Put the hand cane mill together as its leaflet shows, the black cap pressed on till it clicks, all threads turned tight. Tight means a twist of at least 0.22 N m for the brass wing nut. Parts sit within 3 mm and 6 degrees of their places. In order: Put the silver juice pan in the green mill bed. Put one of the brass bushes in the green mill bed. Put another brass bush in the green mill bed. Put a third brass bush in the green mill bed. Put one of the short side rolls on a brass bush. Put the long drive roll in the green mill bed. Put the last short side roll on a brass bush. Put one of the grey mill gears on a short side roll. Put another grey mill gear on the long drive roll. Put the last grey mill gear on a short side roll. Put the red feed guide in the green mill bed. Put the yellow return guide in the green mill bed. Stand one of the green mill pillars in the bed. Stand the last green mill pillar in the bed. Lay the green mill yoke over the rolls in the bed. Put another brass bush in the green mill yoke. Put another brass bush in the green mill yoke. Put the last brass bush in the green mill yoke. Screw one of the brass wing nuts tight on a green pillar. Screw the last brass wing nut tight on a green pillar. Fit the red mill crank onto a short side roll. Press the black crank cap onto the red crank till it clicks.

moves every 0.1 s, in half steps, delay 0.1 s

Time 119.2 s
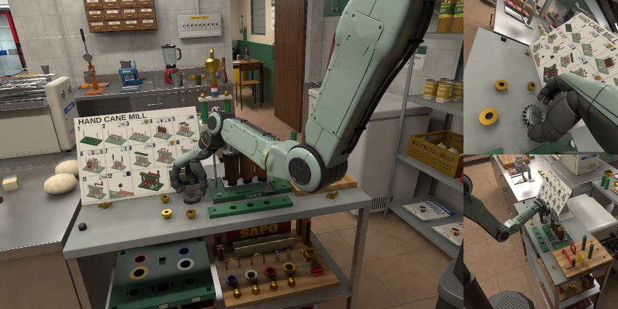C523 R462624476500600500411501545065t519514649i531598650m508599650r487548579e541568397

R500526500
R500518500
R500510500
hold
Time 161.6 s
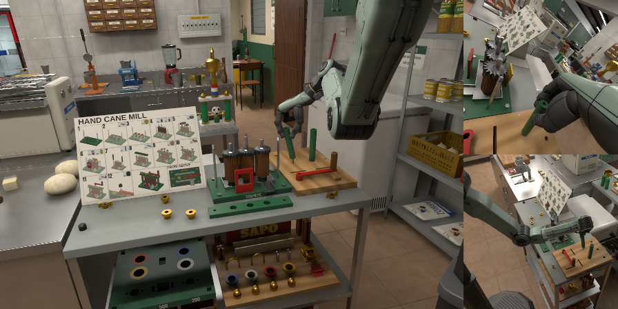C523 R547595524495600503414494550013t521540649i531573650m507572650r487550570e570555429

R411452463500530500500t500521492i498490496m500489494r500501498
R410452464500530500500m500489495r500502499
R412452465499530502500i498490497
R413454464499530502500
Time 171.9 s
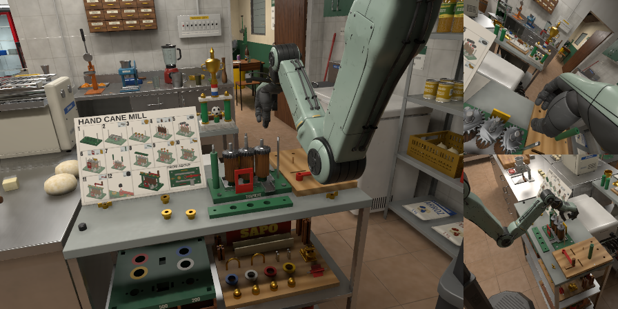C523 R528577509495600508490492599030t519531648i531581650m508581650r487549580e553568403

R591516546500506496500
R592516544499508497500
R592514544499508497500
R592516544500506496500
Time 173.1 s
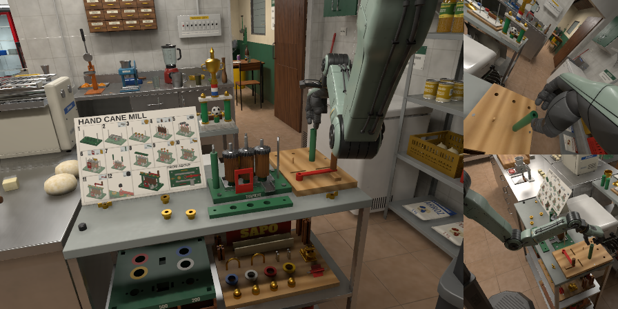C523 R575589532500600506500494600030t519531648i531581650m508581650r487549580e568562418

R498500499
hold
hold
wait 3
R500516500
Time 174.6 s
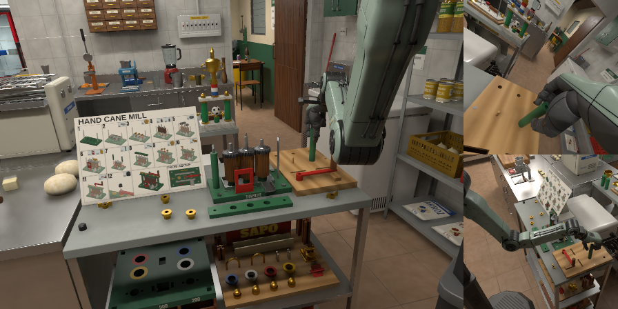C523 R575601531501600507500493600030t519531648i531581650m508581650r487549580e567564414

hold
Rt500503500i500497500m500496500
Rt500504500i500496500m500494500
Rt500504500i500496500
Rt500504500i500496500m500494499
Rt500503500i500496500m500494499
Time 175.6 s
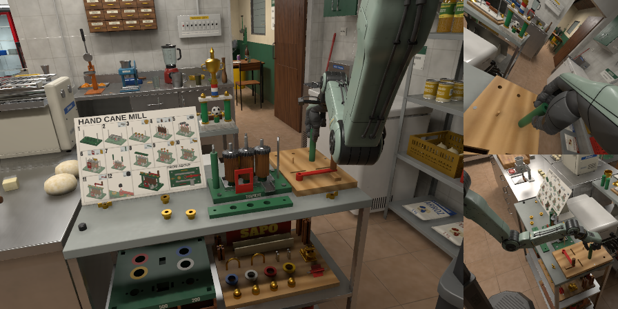C523 R575601531501600507500493600017t519536649i531572650m508573650r487549580e567564414

Rt501506499i499499499m500496499
Rt501513497i499498498m499494498r500500497
Rm499494498r500500496
Rt501513497i499495499m499494498
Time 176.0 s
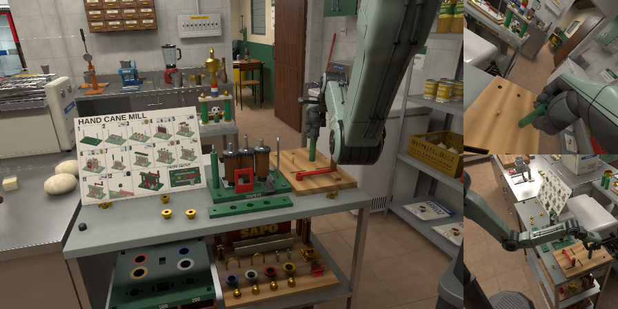C523 R575601531501600507500493600015t520537648i531571650m508572650r487549579e567564414

Rt501513496i499493498m500493497r500500496
R500490500t501514496i499492498m500492497
R498478499t501515496i499492497m500491497r500500497
R492458493r500501497
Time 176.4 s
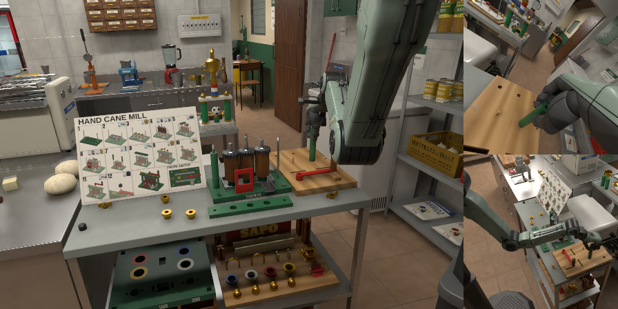C523 R575601531501600507500493600013t520539648i531571650m508572650r487549574e567564414

R479440484500498500500r500501497
R466430471500494500500t501517494i498492497m500491496r500501497
R452430459500492500500t502520493i498491497m500490495r500501497
R443432451499490502500t502522493i498490497m499489495
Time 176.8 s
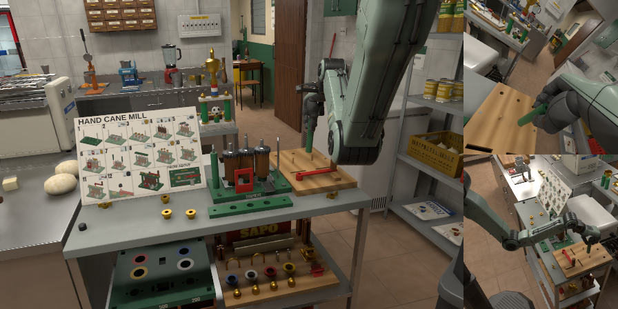C523 R570589528501600507498493600013t519538648i531570649m508571650r487550571e566564413

R439434446497490501500r500501498
R437438445498490499500r500502499
R435444444497488501500
R433446443497488501500
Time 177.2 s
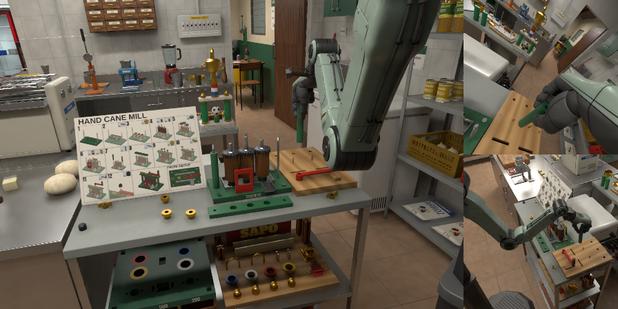C523 R557574516500600508491492599012t520539648i531571650m507570650r487551568e562566410

R434446446497490501500
R438450448497490501500
R445456455499490502500
R460472465499492502500t502520493i497489496
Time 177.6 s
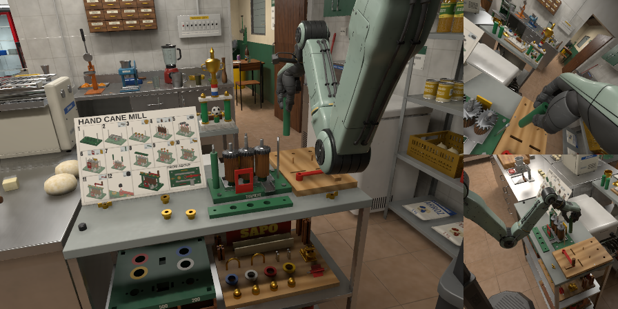C523 R543563504500600507483493598012t520540648i531571650m507570650r487552568e558566409

R477492480
R489506491
R498510496
R498508499
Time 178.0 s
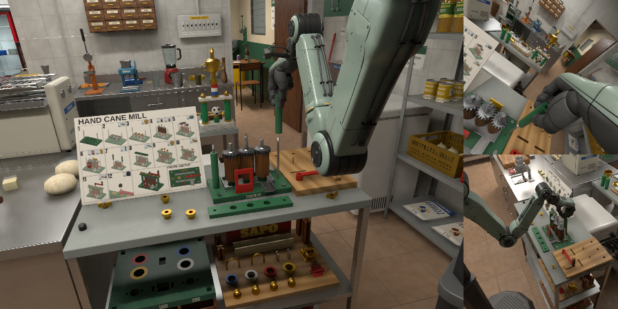C523 R537560499499600507480493598012t520539648i530571650m507570650r487552568e556567407

R500504500
hold
hold
hold
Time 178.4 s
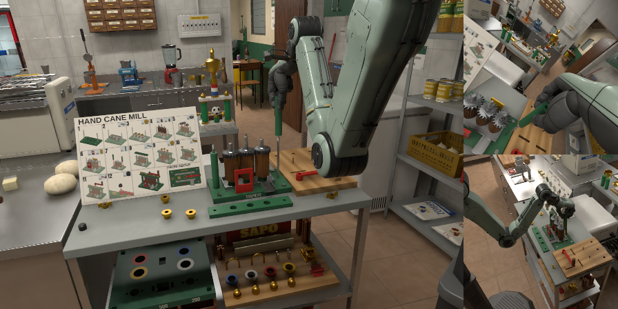C523 R537561499499600507480493598012t520539648i530571650m507570650r487552568e556567407

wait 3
R500500500t501520493i498488496
R500504500
R500506500498498499500
R500508500
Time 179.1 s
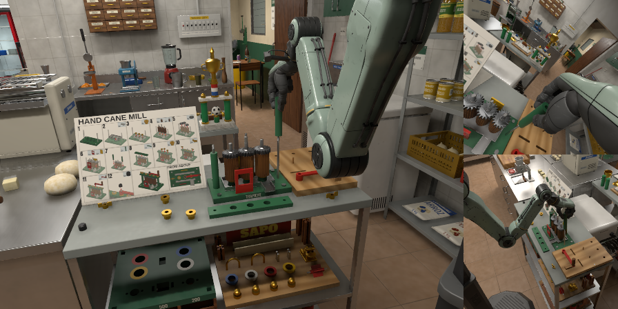C523 R537562499499600507480493598012t519539648i531570650m507570650r487552568e556567406

R500508500500500500500
R500510500
R501508498
R501508498
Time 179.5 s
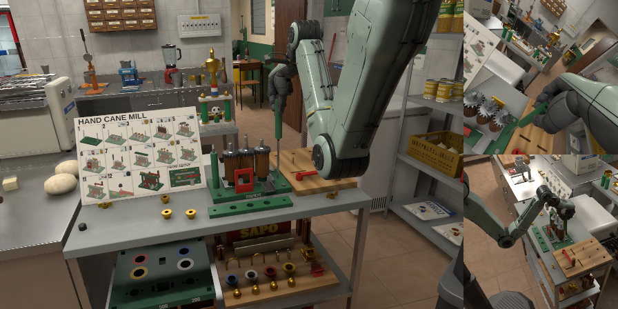C523 R537564499499600506479494598012t519539648i531570650m507570650r487552568e556568405

R500510500
R498510499
R498508499
R500508500
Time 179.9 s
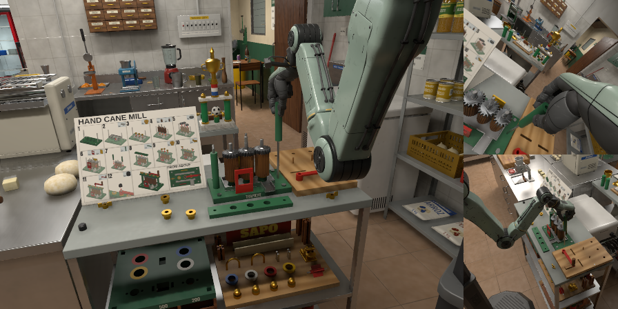C523 R537566499499600506479494598012t519539648i531570650m507570650r487552568e557568404

R500508500
R501512498
R500506500
R500502500
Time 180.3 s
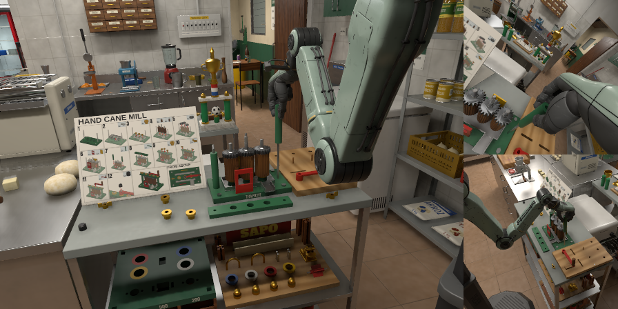C523 R537568499499600506479494598012t519539648i531570650m507570650r487552568e557569402

hold
hold
R500512500
R500526500
R501540498
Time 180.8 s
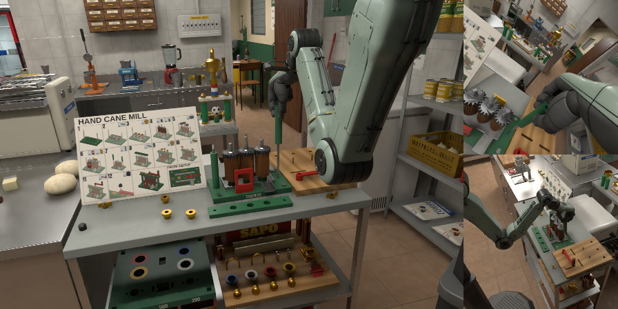C523 R537570499499600506479494598012t519539648i531570650m507570650r487552568e557569401

R501550498
R500556500
R498558499
R499556497
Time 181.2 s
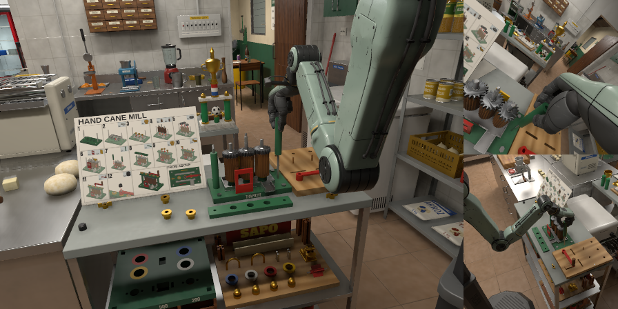C523 R537580499499600506479494598012t519539648i531570650m507570650r487552568e558571395

R500556500
R500556500
R501554498501502503500
R501546498
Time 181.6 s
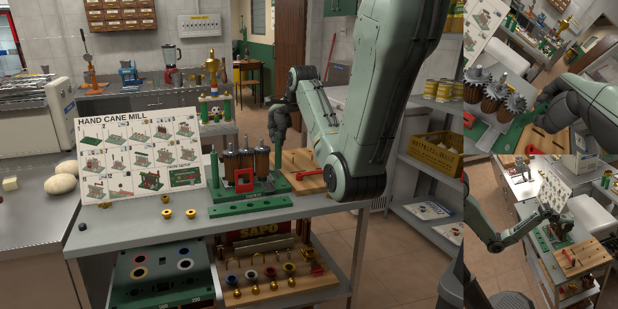C523 R537593499499600506479494598012t519539648i531570650m507570650r487552568e559572389

R500536500
R500524500
R501512498
R500504500
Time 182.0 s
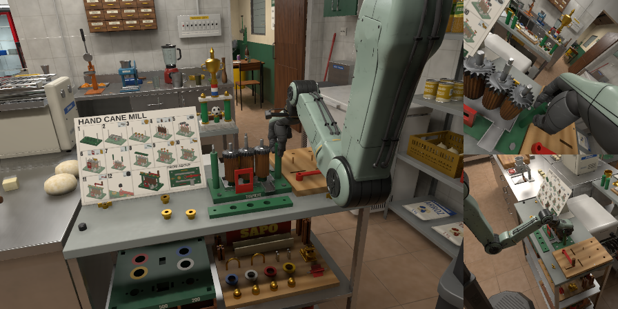C523 R537602499498600506480494598012t519539648i531570650m507570650r487552568e559573386

hold
hold
R498502499t501515495i498491496m500492496
Rt500505499i499497499m500497499
R501502498t501500500i500501500m500501500
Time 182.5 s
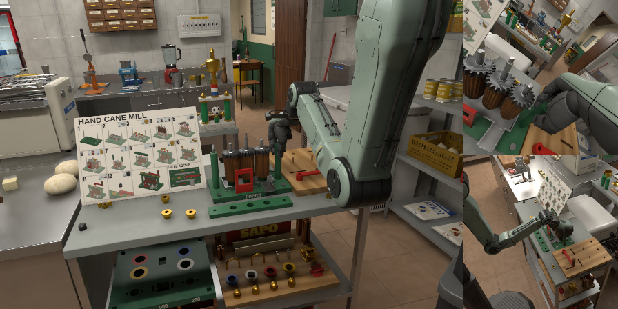C523 R537602499498600506480493598012t518539648i530570650m507570650r487552568e559573385

Rt501500500
Rt500499500i500501500m500501500
R500502500i500501500m500501500
Rt500497500i500503500m500503500
